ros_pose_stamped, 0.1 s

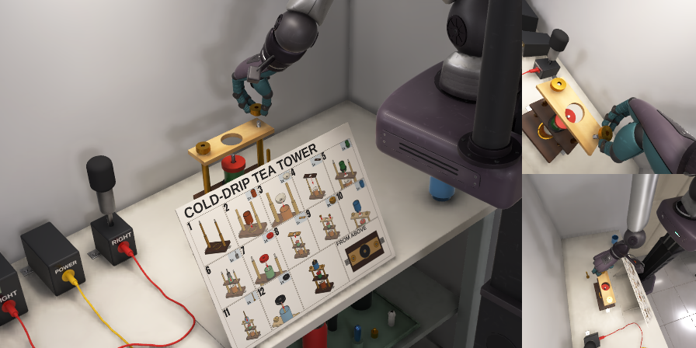R 507 84 297, 3 -15 -99, 99 16 0, 20, tips 16 28 124, 24 63 125, 7 62 125, -10 42 56, -22 42 51. Base. Camera -546 1045 1170, 60 -55 -59, -70 -71 -5
pose: {position: {x: 0.5073, y: 0.0837, z: 0.2967}, orientation: {x: 0.645, y: 0.760, z: -0.049, w: 0.061}}
gripper: {position: 0.0196}
thumb: {thumb_x: 0.0157, thumb_y: 0.0280, thumb_z: 0.1242}
index: {index_x: 0.0244, index_y: 0.0629, index_z: 0.1255}
middle: {middle_x: 0.0065, middle_y: 0.0625, middle_z: 0.1248}
ring: {ring_x: -0.0100, ring_y: 0.0420, ring_z: 0.0563}
little: {little_x: -0.0219, little_y: 0.0418, little_z: 0.0509}
base: {forward: 0.0000, left: 0.0000, turn_left: 0.000}

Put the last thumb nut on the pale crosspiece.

pose: {position: {x: 0.5076, y: 0.0832, z: 0.2897}, orientation: {x: 0.645, y: 0.760, z: -0.048, w: 0.061}}
gripper: {position: 0.0052}
thumb: {thumb_x: 0.0169, thumb_y: 0.0419, thumb_z: 0.1210}
index: {index_x: 0.0229, index_y: 0.0551, index_z: 0.1232}
middle: {middle_x: 0.0062, middle_y: 0.0558, middle_z: 0.1221}
ring: {ring_x: -0.0105, ring_y: 0.0415, ring_z: 0.0570}
little: {little_x: -0.0216, little_y: 0.0419, little_z: 0.0508}
base: {forward: 0.0001, left: 0.0000, turn_left: 0.000}
